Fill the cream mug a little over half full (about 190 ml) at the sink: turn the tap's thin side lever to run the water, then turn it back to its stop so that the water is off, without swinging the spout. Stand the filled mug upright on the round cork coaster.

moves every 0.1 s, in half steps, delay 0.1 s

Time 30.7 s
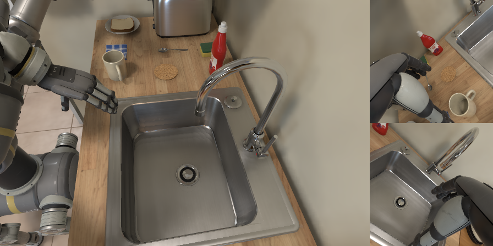C554 R452590327500600500599500516081t513490603i518589604m503590605r489590602l476588586e429583253 L426573411500600500401500484081t513510603i518411604m503411605r489410602l476412586e391573473

hold
Rt500499500i500502500
Rt500493497i500508496m500505498r500502499
Rt500487493i500515492m500510494r500508496l500504497
Rt499484489i500519487m500517488r500514492l499510493
Rt500486489i500514489r500515490l498515486
Ri500508492m500509493l498513488
Rt500496496m500506496r500506495
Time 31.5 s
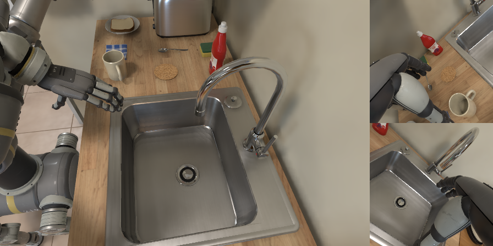C554 R452589327500600500599500516081t512473593i518606594m503605595r489603595l476596580e429583253 L426573411500600500401500484081t513510603i518411604m503411605r489410602l476412586e391573473

Rt500498498i500502498r500505495
R500500500i500499500m501500500r500501499
R497504512500498500500t500503503i500495504m500495504r500495504l502495505 L500498507500504500500
R493508531t500507506i500492506m500491506r500495504l502495505 L501496519500508500500
R490516557500494500500t500510508i500493506m500495504r500495504l501495505 L500492535500516500500
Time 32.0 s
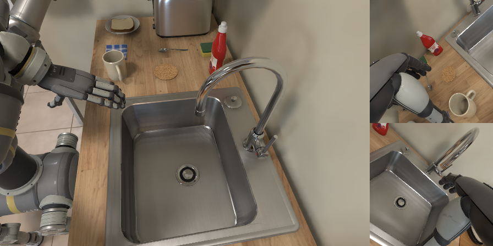C554 R452590329500600500599500516081t512470591i518606592m504607594r489607592l476600576e430582255 L426572412500600500401500486081t513510603i518411604m503411605r489410602l476412586e390574474

R488522579500492500500t500506505m500495504r500495504 L500488547500522500500
R486528591500490500500t501500500i500497503m500496503r500495503e542478567 L501486558500528500500
R484532598500490500500t500500499m500497502e539474572 L499486564500532500500
R484532598500490500500t500501501i500498501 L500486567500532500500e470532524
R484532598500490500500t500501501i500498501m500499501 L501484566500532500500
